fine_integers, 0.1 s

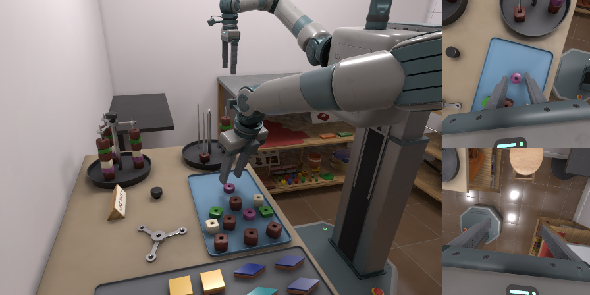R 408 -444 237, 0 0 -100, 0 -100 0, 128. L 570 158 55, 13 -30 -95, -92 -40 0, 43. Base. Camera 775 837 496, -23 -87 -44, -97 25 1
40800,-44360,23702,-31394,-5,33,12800,57028,15810,5520,24557,-16062,4087,4341,0,0,0

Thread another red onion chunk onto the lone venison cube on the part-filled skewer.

40815,-44345,23699,-31384,-7,39,12800,57121,15845,3042,24560,-16057,4077,4342,7,-18,-3
